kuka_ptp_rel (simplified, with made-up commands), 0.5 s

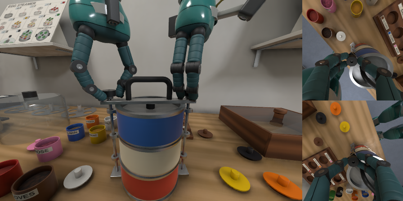R joints 103 42 -69 100 102 -95 -75, 408 -32 200, 0 -1 -100, -91 41 0, 19, tips 0 -18 146, 12 18 147, -12 17 147. L joints 95 57 -62 115 -77 99 42, 379 121 200, -1 1 -100, 78 -62 -1, 20, tips 0 19 146, 12 -17 147, -12 -19 147. Torso joints 483. Base. Head 9 14. Camera 201 14 229, 96 14 -25, 15 -99 0

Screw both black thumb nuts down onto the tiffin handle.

R: PTP_REL {A1 -3.00, A2 -1.43, A3 3.76, A4 -0.50, A5 -2.12, A6 -2.95, A7 -58.64}
R: GRIP(26.4)
R: SET_thumb({thumb_x 0.0, thumb_y -3.6, thumb_z 0.2})
R: SET_index({index_x 0.0, index_y 2.3, index_z 0.1})
R: SET_middle({middle_x 0.0, middle_y 3.1, middle_z 0.1})
L: PTP_REL {A1 2.52, A2 1.46, A3 -3.93, A4 -0.18, A5 1.53, A6 -2.95, A7 57.94}
L: GRIP(24.5)
L: SET_thumb({thumb_x 0.0, thumb_y 1.9, thumb_z 0.2})
L: SET_index({index_x 0.0, index_y -2.8, index_z 0.1})
L: SET_middle({middle_x 0.0, middle_y 0.0, middle_z 0.1})
